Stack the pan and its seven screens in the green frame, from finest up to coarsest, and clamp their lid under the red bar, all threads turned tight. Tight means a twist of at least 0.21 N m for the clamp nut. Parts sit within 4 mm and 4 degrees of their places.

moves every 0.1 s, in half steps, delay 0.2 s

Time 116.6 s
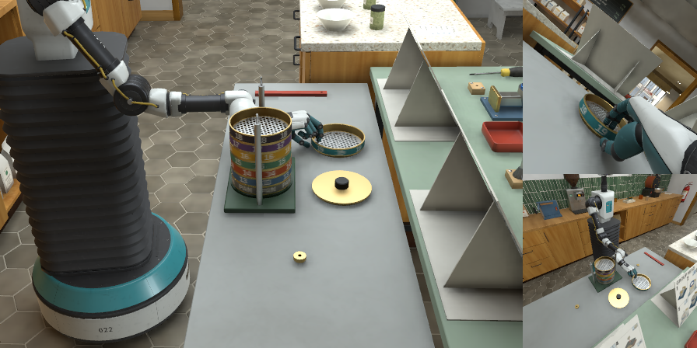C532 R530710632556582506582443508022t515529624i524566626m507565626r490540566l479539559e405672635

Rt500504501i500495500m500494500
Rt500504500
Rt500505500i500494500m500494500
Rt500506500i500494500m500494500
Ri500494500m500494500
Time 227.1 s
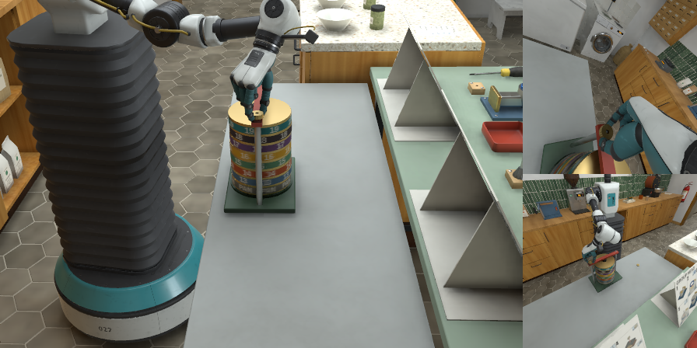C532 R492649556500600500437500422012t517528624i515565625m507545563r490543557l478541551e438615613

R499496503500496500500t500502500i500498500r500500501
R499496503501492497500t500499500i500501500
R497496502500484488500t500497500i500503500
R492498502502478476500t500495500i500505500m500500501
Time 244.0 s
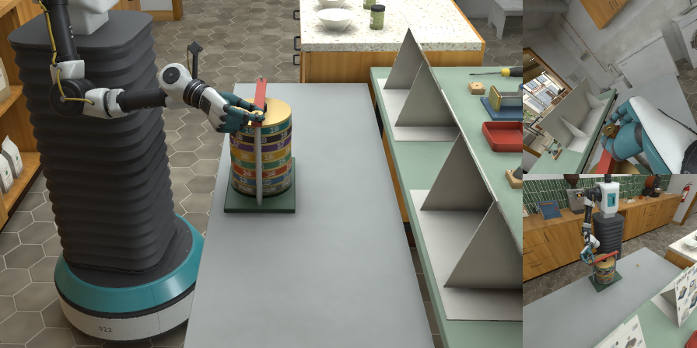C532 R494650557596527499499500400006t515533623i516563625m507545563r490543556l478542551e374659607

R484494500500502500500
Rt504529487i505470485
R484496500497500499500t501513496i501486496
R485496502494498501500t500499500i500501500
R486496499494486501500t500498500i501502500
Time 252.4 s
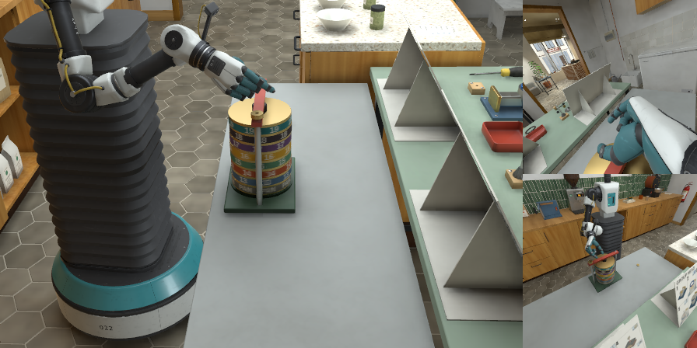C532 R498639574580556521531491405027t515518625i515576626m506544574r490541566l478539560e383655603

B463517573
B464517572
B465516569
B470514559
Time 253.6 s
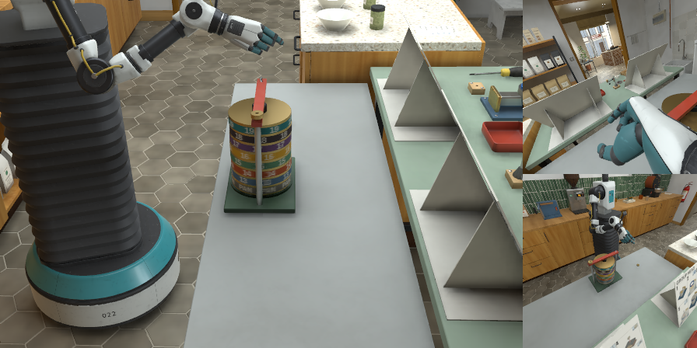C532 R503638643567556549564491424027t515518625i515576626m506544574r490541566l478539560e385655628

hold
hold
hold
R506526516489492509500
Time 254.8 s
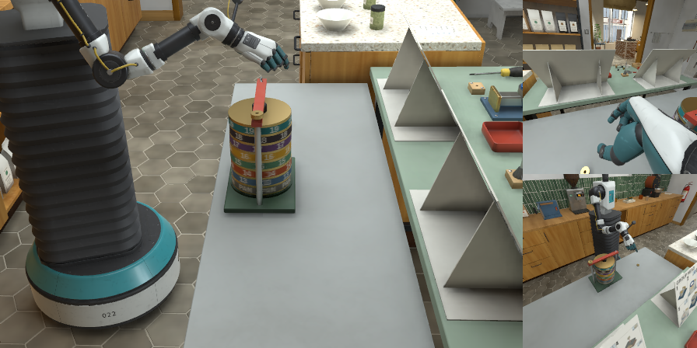C532 R507662654541582538580488441027t515518625i515576626m506544574r490541566l478539560e391656644

R514576539468482523500
R514574539468482525500
R514578539468480525500
R514576539470482523500
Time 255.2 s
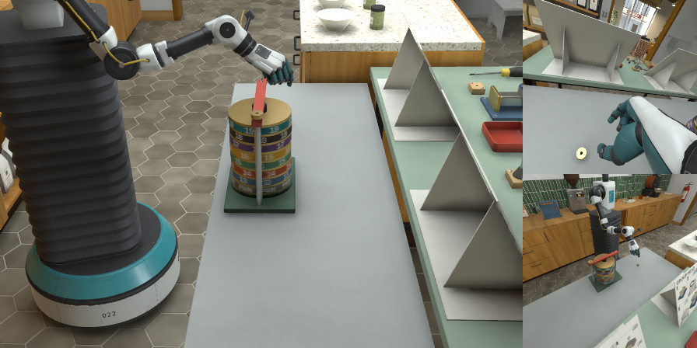C532 R509678660523594524588490454027t515518625i515576626m506544574r490541566l478539560e397654655

R514576539470482523500
R509560533476484518500
R505544526481488514500
R499522514
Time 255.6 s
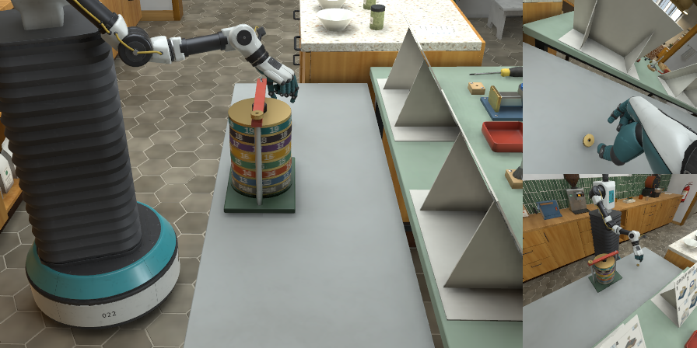C532 R511694667504600506594498467027t515518625i515576626m506544574r490541566l478539560e405648666

R499506506496498502500
hold
hold
hold
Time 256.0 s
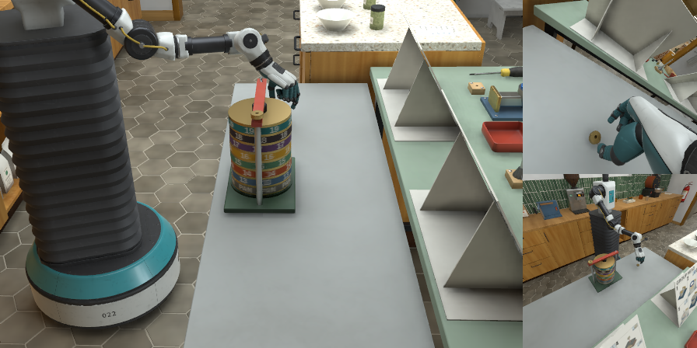C532 R512699669500600500596500471027t515518625i515576626m506544574r490541566l478539560e408644669

hold
hold
R498496498
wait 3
R498530500
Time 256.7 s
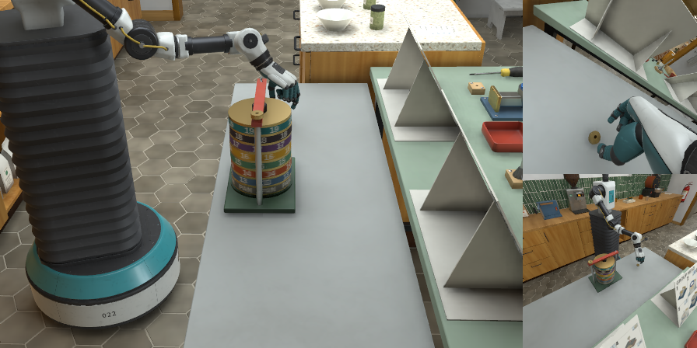C532 R512699669500600500596500471027t515518625i515576626m506544574r490541566l478539560e409644669

R498562500
R496574500
R500554502498500498500
R498528502
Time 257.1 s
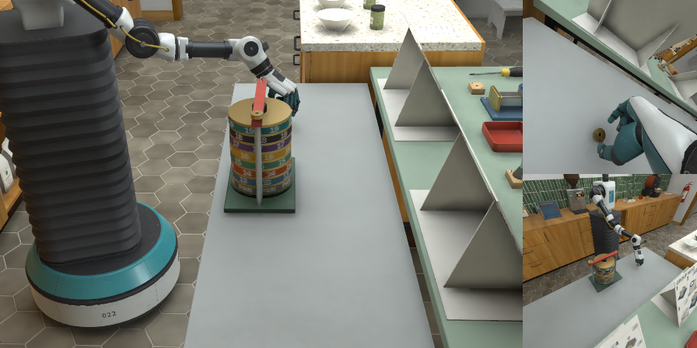C532 R512707669499600500596501471027t515518625i515576626m506544574r490541566l478539560e410644669

R496508502500500498500
hold
Rt500505500i500494500
hold
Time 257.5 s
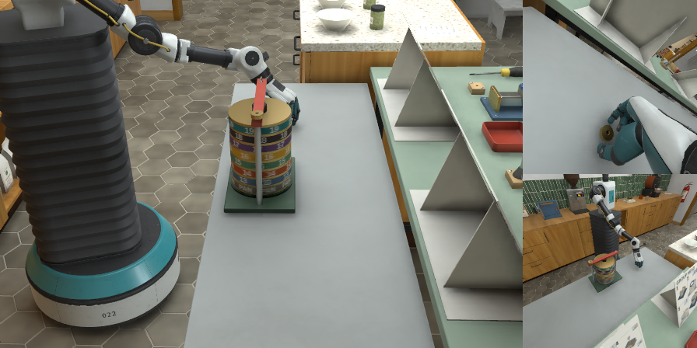C532 R512712669500600500596500470027t515518625i515575626m506544574r490541566l478539560e412641670

Rt500505500i500494500
Rt500505500i500494500
Rt500505500i500494500
Rt500505500i500493500
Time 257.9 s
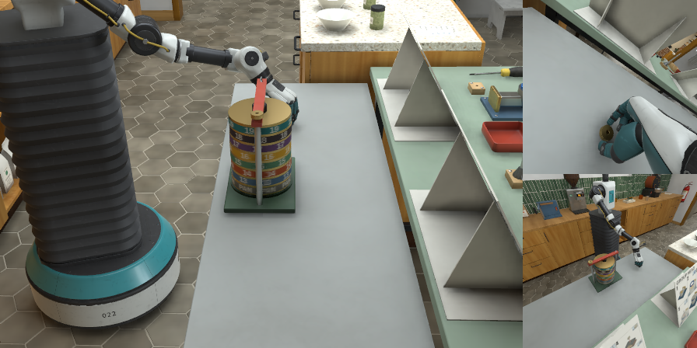C532 R512712669500600500596500470019t515523625i515570626m507544574r490541566l478539560e411642670

Rt500502500i500493500
Rt501507498i501492498m500500499l500500499
Rt501515496i502485495m500500497r500500497l501500497
Rt502522493i504480492
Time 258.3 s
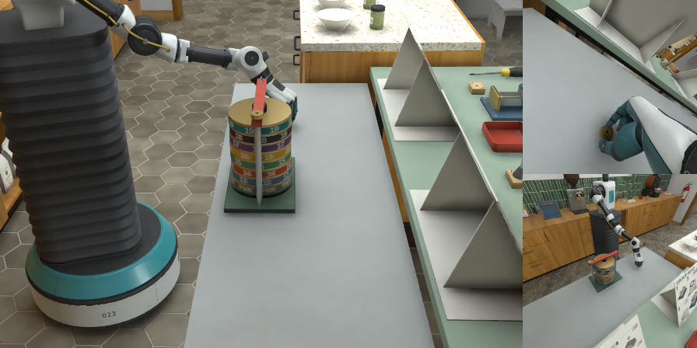C532 R512712669500600500596500471014t515526625i515565627m507544574r490541566l478539560e411642670

Ri503481493m500500497r500500497l501500497
Rt502522493i503480493m500500497r500500497l501500498
Rm500500497l500500498
Rm500500497r500500497l500500498
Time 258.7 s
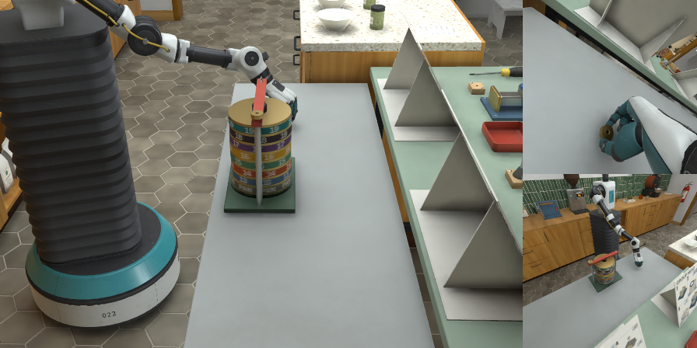C532 R512712669500600500596500470012t515527624i515564625m507544571r490541562l479539556e411642670

hold
Rm500500497r500501497l500501498
R500478500
R498444498m500500497r500501498l500501498
R497412488500492500500
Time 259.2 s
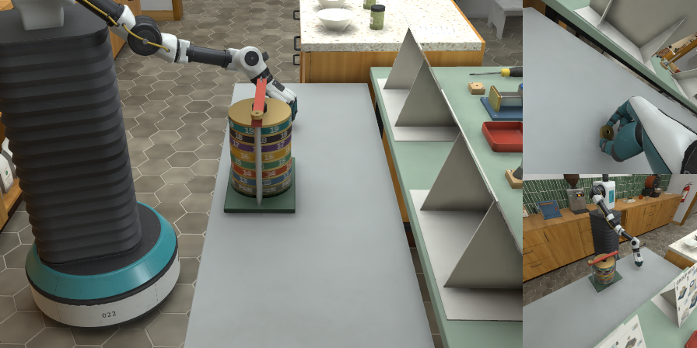C532 R512712669500600500596500470012t515527624i515564625m507544567r490541559l479540554e411642670

R490396475500480500500m500501498r499501498l500501498
R486394457500468500500
R483396449500462500500
R482398443500458500500
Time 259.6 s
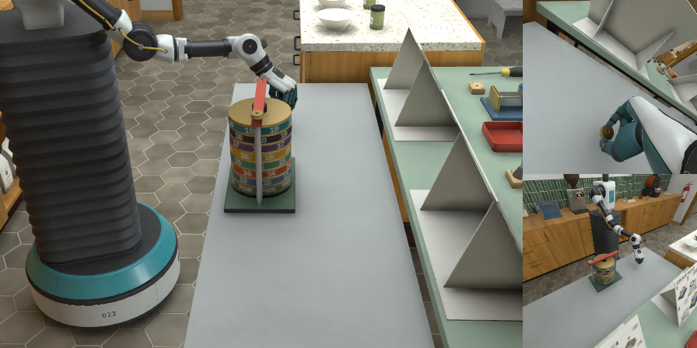C532 R512699666500600500597499476012t515528624i515564626m507544564r490542557l478541552e407646667

R482396441500454500500
R482396441500454502500
R482396441500454502500
R482396441500456500500
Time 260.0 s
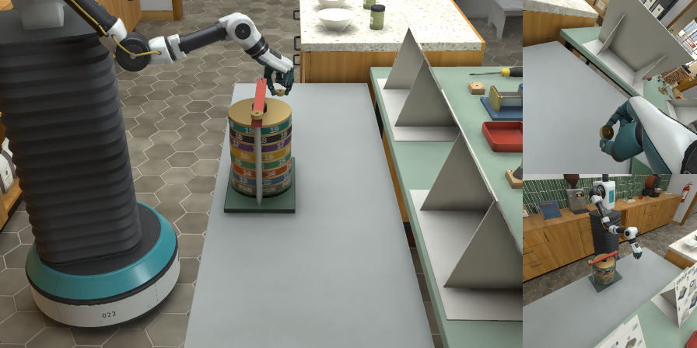C532 R509680656501600500600499502012t515528624i515564626m507545563r490542556l478542551e406648654

R482396441500456500500
R482398441500456502500
R482396441500456502500
R482396441502456500500
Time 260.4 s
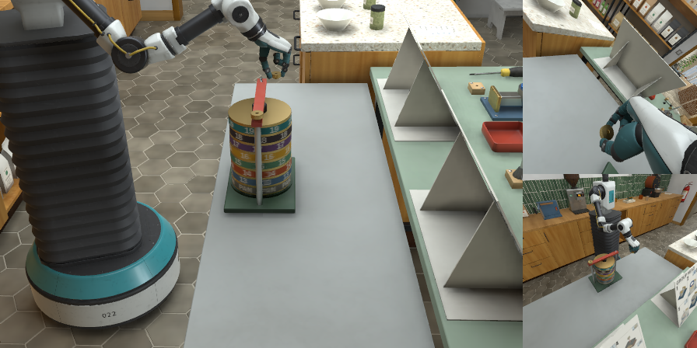C532 R505661644501600499595499531012t515528624i515564626m507545563r490542556l478542551e409643636

R482394441502456500500
R482402441502456500500
R482414441500458500500
R482438441500458500500
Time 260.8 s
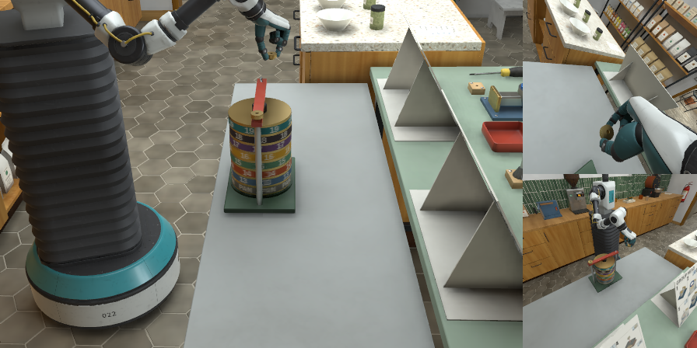C532 R502642633501600500581500558012t515528624i515564626m507545563r490542556l478542551e413630621

R482468441500456502500
R480500444502456502500
R480522442500456500500
R483540445500460500500
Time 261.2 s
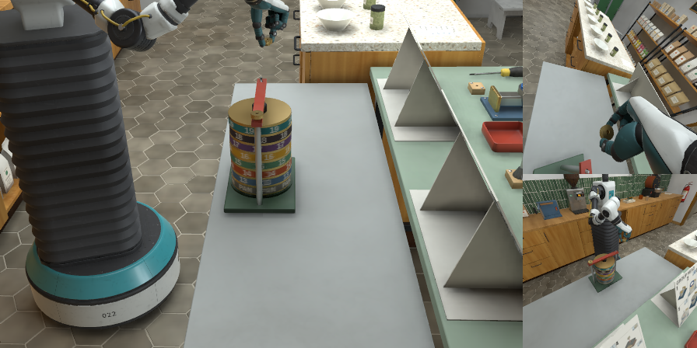C532 R499630621501600500561500579012t515528624i515564626m507545563r490542556l478542551e417618614

R483554451500464500500
R487550469500474500500
R490534485
R496512496
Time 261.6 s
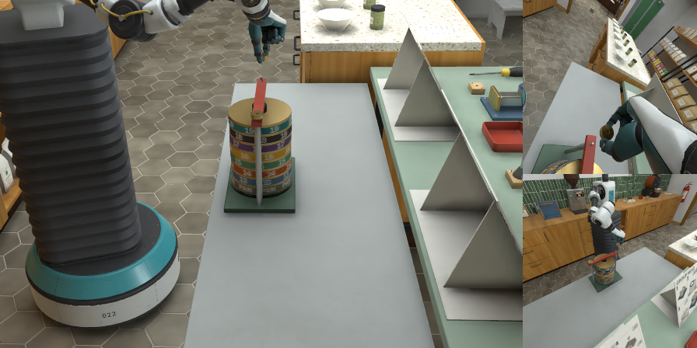C532 R496638610500600501538499593012t515528624i515564626m507545563r490542556l478542551e419612613

hold
hold
hold
hold
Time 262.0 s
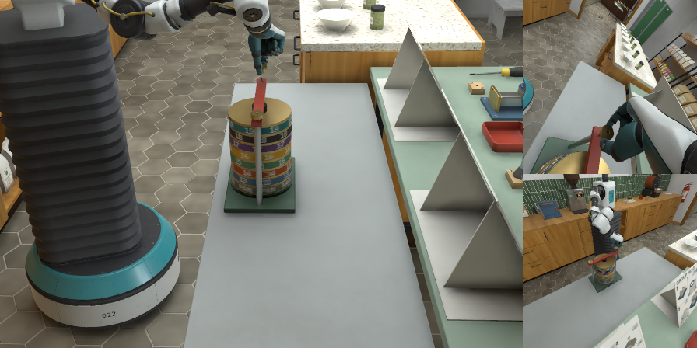C532 R496643608500600501532499595012t515528624i515564626m507545563r490542556l478542551e419611613

hold
R494494505
hold
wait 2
R494506503498498500500
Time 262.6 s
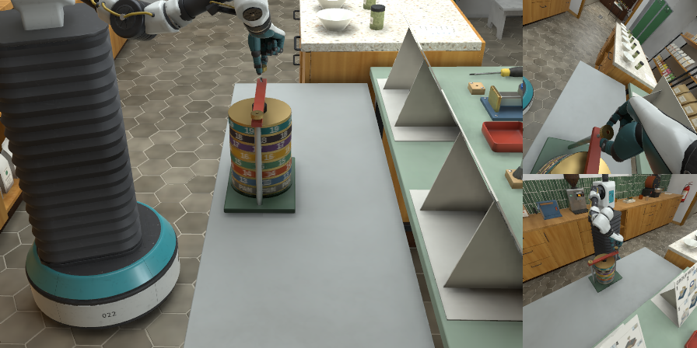C532 R496643608500600501532499595012t515528624i515564626m507545563r490542556l478542551e419612613

R494516503
R494518503
R496512500
R496508502
R496508502
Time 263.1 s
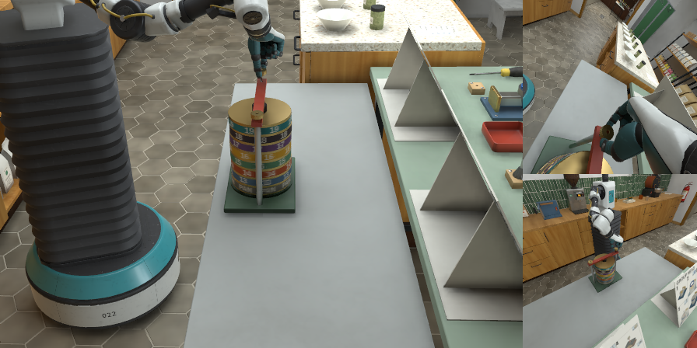C532 R495645608500600500531500595012t515528624i515564626m507545563r490542556l478542551e419613614

R496506502
R496504502
R496502502
hold
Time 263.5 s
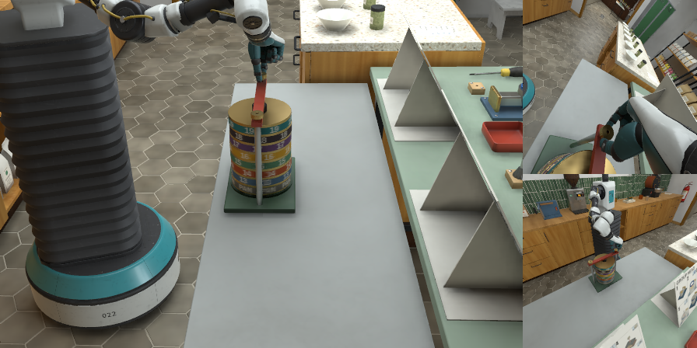C532 R496648608500600500531500595012t515528624i515564626m507545563r490542556l478542551e419613614

hold
R496498502
Rt503521494r500501500
R496498500500516500500
R496498500498544500500t503519495i503481494
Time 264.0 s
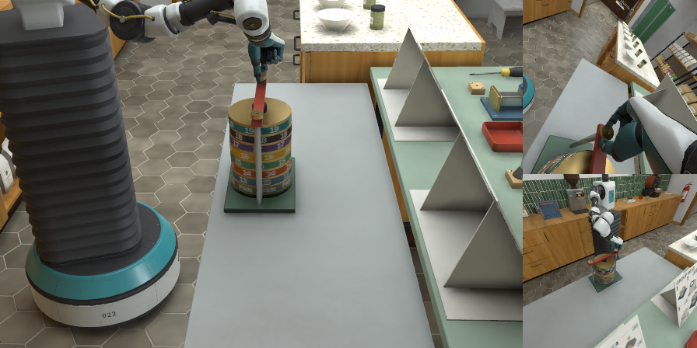C532 R495648608500600500531500595012t515528624i515564626m507545563r490542556l478542551e419613614

R496498500498568500500t503518495i503482494
R494498501500580500500t503517495i503483494
R496498502502590500500t502516496i502484495
R496498502502596500500
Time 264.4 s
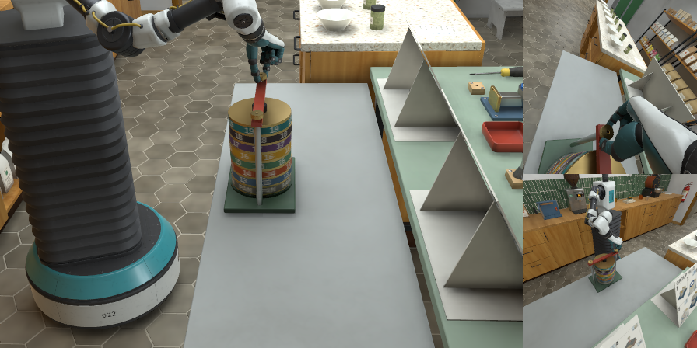C532 R496648608500600499559501581012t515528624i515564626m507545563r490543556l478542551e411619608

R496498504500600498500t503517495i503483494
R496498504500600498500
R496500504500608500500
R496498504500614500500t503518495i503481494
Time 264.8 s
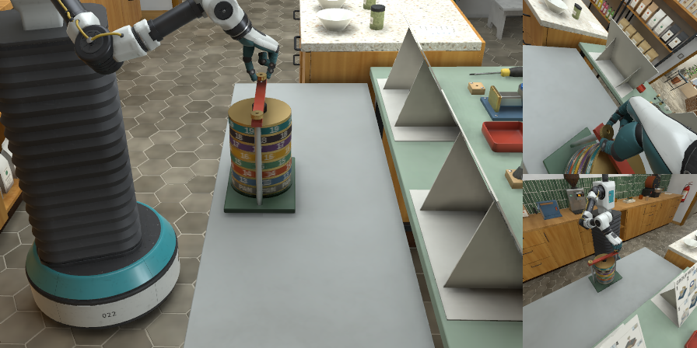C532 R495648608500600500595501530012t515528624i515564625m507545563r490543556l478542551e399625600

R498498504500622500500t503521494i503478493
R498498504498624500500t504522493i504477492
R498498504498626500500
R496498504498626502500t504520494i503480493
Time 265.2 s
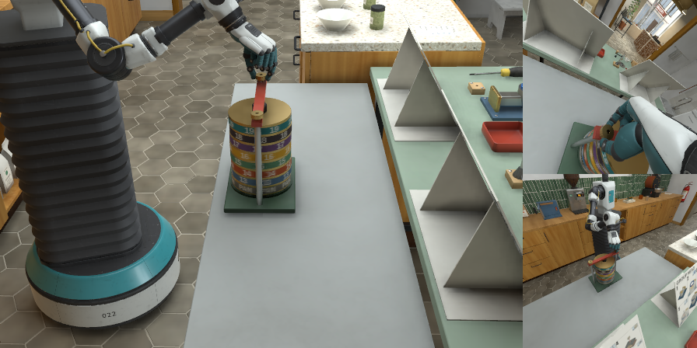C532 R495648608500600501594500465012t514528624i515564625m507545563r490543556l478542551e401636612

R498498504498624502500t505519494i502481493
R498498504498624502500t505518495i502482494
R497498506498576500500t502509498i502491498
R495498507498490500500t499500500i501500500
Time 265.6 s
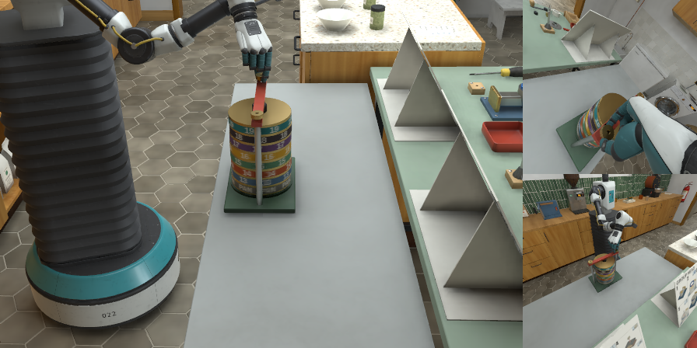C532 R495648608500600501528501404012t514528624i515564625m507545563r490543556l478542551e414637636

R494500505500418500500t500498500i501502500
R494500503500384500500t500495500i500503500
R496498502500376500500t500493500i500505499m500499503r500499502l500499501
R496494502500376500500t501496500m500499506r500497503l501497503
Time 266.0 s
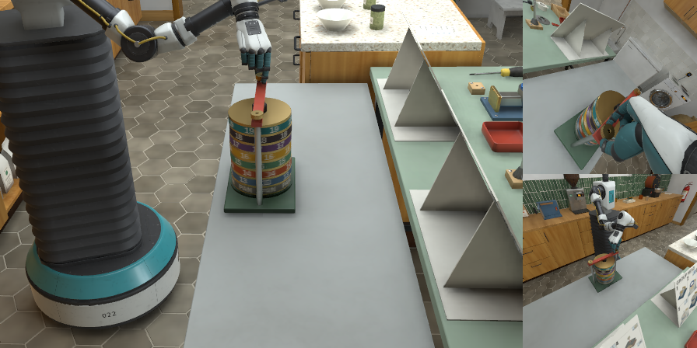C532 R495649608500600500538501408015t514526624i516568626m507545563r490543556l478542551e416636638

R498494502500378500500i499503500m500498507r500498506l501498505
R498494502502376500500i499500500m499499507r500499504
R498494504502380500500l500500502
R496494502502388498500m500501503r500500502l500500502
